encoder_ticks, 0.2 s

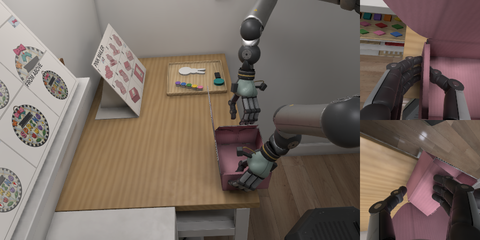R joints 94 45 -111 112 -50 -3 34, 511 -124 111, 14 34 -93, -52 83 22, 56, tips 0 -38 145, 23 36 146, 0 36 146, -23 34 145. L joints 89 27 -126 110 -46 -48 -106, 556 124 39, 59 0 -81, -1 -100 0, 3, tips 0 19 142, 23 -2 144, 0 -2 144, -23 -2 145. Torso joints 769. Base. Camera 700 902 890, 2 -80 -60, -100 1 -6
3114,2566,785,3322,1476,2009,2432,56,0,-38,145,23,36,146,0,36,146,-23,34,145,3064,2357,620,3304,1519,1503,841,3,0,19,142,23,-2,144,0,-2,144,-23,-2,145,769,0,0,2048

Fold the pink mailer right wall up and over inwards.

3114,2482,785,3293,1420,1977,2628,56,0,-38,145,23,36,146,0,35,146,-23,39,147,3060,2352,614,3295,1530,1506,837,0,0,-4,132,23,13,136,0,13,137,-23,17,134,770,0,0,2048
